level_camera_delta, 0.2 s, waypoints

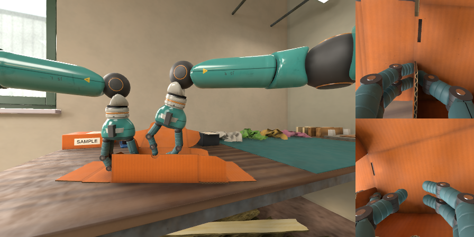R -50 104 363, -27 94 19, 95 30 -12, 21, tips 0 -19 145, 12 19 146, -12 19 146. L -168 144 350, 1 100 10, 100 -1 0, 0, tips 0 8 144, 12 -7 145, -12 -7 144. Base. Head 0 0. Camera 162, 0 0 100, 100 0 0

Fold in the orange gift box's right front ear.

R524475497496517502519t500490500i500508500m500509500 L499516499499500500500t500490496i500510496m500508497 B500500500
